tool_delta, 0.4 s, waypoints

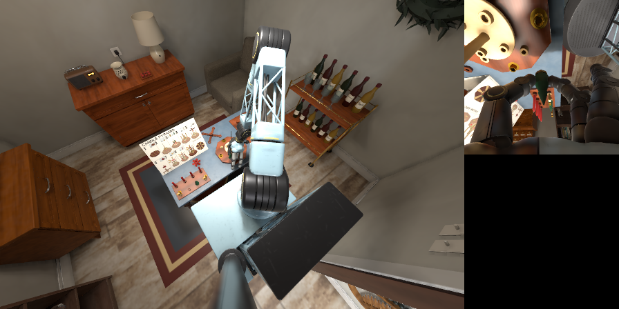R -9 1018 557, -31 94 -16, 40 -3 -92, 20, tips 0 -22 175, 30 99 175, 0 20 177, -30 100 175. Camera 1150, 0 87 49, 100 0 0

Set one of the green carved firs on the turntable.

R575430475510499527485t500526488i500500500m500461480r500500500
